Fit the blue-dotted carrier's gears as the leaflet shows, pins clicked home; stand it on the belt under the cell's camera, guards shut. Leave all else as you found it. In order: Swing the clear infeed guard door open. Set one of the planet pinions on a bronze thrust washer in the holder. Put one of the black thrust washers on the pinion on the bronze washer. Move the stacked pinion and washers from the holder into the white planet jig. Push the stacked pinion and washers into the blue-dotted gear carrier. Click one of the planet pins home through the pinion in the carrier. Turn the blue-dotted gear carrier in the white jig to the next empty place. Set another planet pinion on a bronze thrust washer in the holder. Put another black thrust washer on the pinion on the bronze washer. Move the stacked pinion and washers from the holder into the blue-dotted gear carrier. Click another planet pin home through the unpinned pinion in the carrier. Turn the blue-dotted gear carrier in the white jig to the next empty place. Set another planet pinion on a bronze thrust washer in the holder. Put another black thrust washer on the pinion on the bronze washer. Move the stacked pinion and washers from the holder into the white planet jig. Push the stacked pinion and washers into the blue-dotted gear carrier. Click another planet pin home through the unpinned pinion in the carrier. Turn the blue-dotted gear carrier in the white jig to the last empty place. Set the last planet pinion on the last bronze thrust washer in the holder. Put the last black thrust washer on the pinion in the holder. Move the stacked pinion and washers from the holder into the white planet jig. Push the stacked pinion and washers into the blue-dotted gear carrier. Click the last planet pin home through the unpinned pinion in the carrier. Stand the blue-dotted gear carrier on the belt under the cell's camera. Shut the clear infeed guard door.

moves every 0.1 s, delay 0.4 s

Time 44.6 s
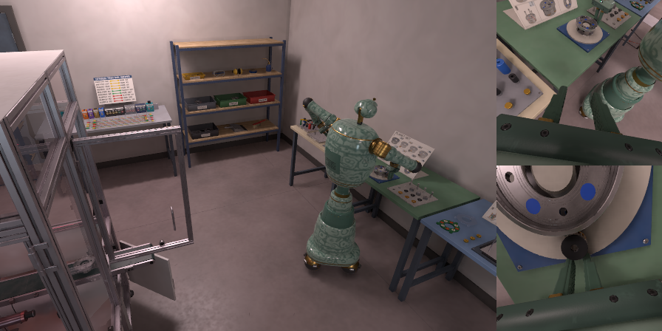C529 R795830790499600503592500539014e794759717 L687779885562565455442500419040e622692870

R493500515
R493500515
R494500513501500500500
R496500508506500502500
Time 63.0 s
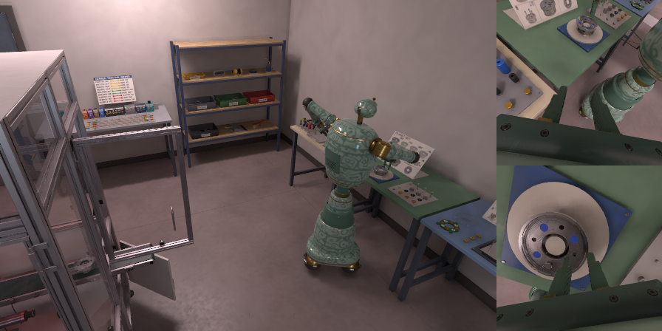C529 R792815803500600500588500453028e795749733 L687779885562564455442500419040e622692870

R522502462500482500500e502495466
R522501463500482500503
R522501463500482500500
R522502463500481500503
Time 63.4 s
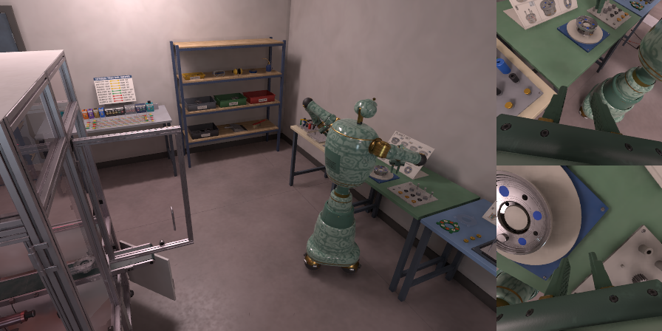C529 R802816788500600500598500479034e799746718 L687779885562564455442500419040e622692870

R522502462499481500500
R521502463499482500503
R520504465500482500500
R518508469500484500500
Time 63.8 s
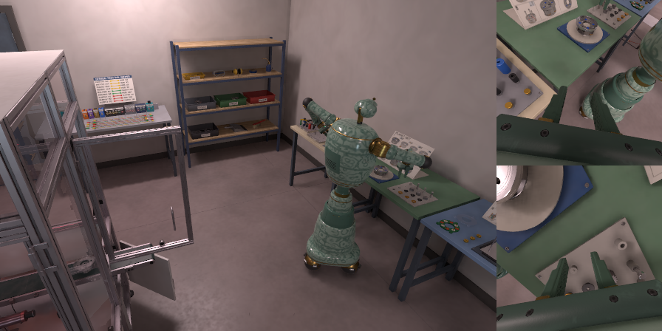C529 R811816772500600501600500506040e800743703 L687779885562564455442500419040e622692870

R513514478500490500500
R507518488500496500500
R502512496
R500504499
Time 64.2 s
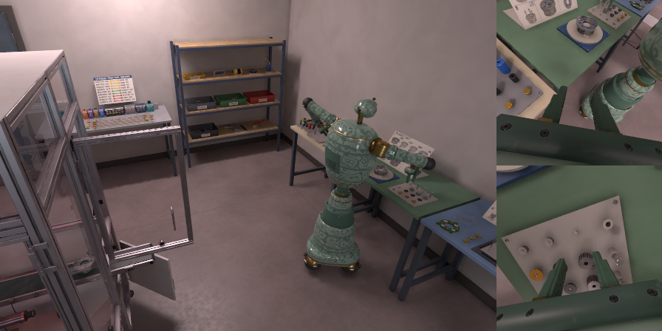C529 R820818758500600500595500530043e799739692 L687779885562564455442500419040e622692870

hold
hold
hold
R500511499
